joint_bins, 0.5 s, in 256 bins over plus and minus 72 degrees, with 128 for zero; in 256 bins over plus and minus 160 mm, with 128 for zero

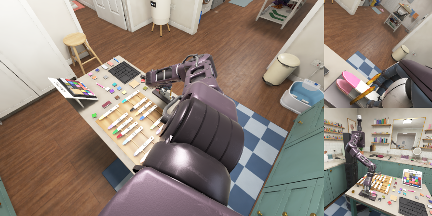R joints 18 69 -52 71 38 -68 127, 322 -584 52, 4 -3 -100, -30 -95 2, 14, tips 13 26 104, 20 52 105, 5 52 106, -9 36 47, -19 35 42. Torso joints 817. Base. Head -64 56. Camera 82 -67 706, 24 -50 -83, -90 -44 0

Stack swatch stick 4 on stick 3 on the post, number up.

128 123 128 120 126 131 127 1 128 128 128 128 128 128 128 128 128 128 128 128 128 128 128 128 128 128 128 128 128
